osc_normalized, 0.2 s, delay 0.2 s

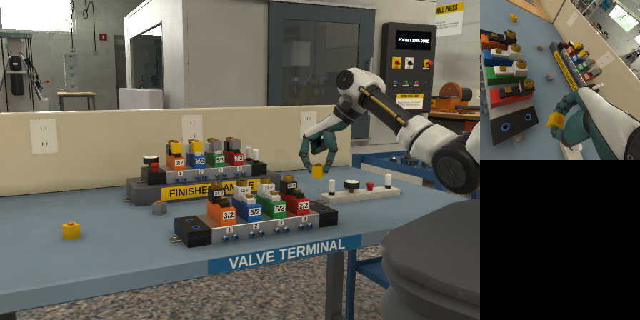R 599 -385 117, 1 -1 -100, 95 32 1, 20, tips 14 27 124, 24 62 125, 7 63 125, -10 43 56, -22 42 51. Base. Camera -49 490 323, 72 -67 -17, -68 -73 0

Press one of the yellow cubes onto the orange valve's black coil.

[-0.178, 0.142, 0.064, -0.001, -0.003, 0.213, 0.88, 0.000, 0.000, 0.000, 0.000, 0.000, 0.000, 0.000, 0.000, 0.000, 0.000, 0.000, 0.000, 0.000, 0.000, 0.000, 0.000, 0.000, 0.000]
